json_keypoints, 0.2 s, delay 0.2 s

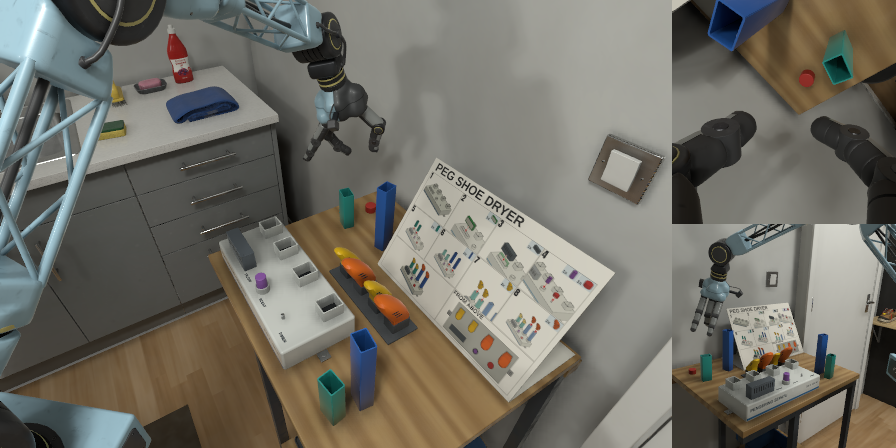R 843 -342 261, 21 -28 -94, 11 96 -26, 45, tips 0 -35 176, 30 125 157, 0 33 178, -30 122 159. Base. Camera -33 -449 753, 75 15 -64, 17 -99 -3
{"arm": {"points": [817.7, -308.7, 373.3, 839.4, -373.4, 269.4, 846.7, -311.2, 252.5], "thumb": [0.0, -35.3, 175.9], "index": [30.3, 124.9, 156.8], "middle": [0.0, 32.9, 177.9], "ring": [-30.3, 122.2, 159.3]}, "base": [0.0, 0.0, 0.000]}

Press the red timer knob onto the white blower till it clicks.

{"arm": {"points": [861.3, -340.7, 329.8, 870.9, -391.2, 216.7, 894.7, -331.2, 210.5], "thumb": [0.0, -35.4, 175.9], "index": [30.3, 124.2, 156.8], "middle": [0.0, 32.7, 177.8], "ring": [-30.3, 125.8, 155.8]}, "base": [0.0, 0.2, 0.000]}
